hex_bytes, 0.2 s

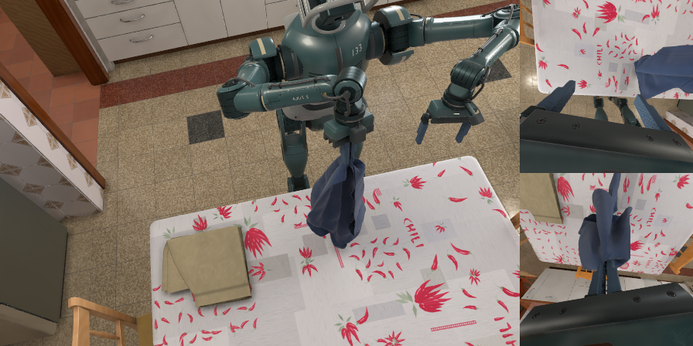R 125 855 545, 2 96 -27, 87 12 48, 4. L 404 975 668, -12 97 -23, -99 -13 -6, 106. Base. Camera 1404, -9 85 51, 99 11 0

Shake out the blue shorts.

7D88017BE80F80068DFFF7D17C98457958938660F5800800800
